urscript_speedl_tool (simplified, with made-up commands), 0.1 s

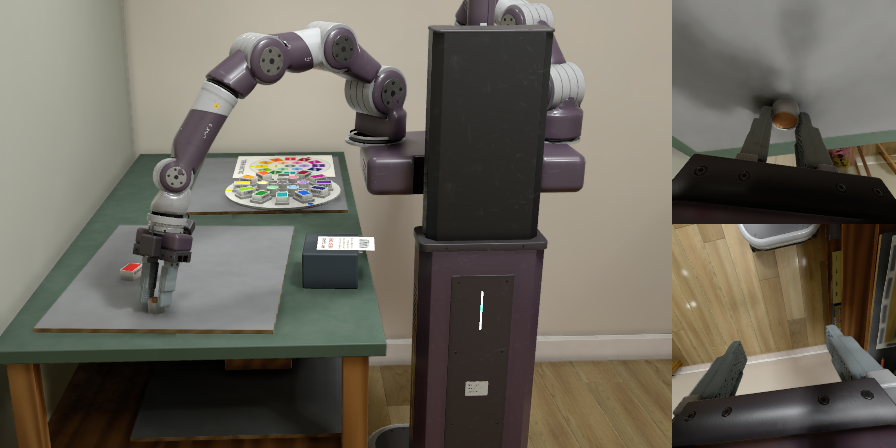R 294 560 2068, 0 100 0, -100 0 -4, 94. L -328 602 1355, -15 95 -28, 88 0 -47, 30. Base. Camera 637, 0 32 95, 100 0 0

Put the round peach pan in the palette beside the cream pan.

right: speedl(in_tool([0.000, 0.000, 0.000, 0.00, 0.00, 0.00]), a=5)
right: rq_move(0)
left: speedl(in_tool([-0.012, -0.008, -0.074, 0.00, 0.00, 0.00]), a=5)
left: rq_move(187)
set_base([0.000, 0.000, 0.00])
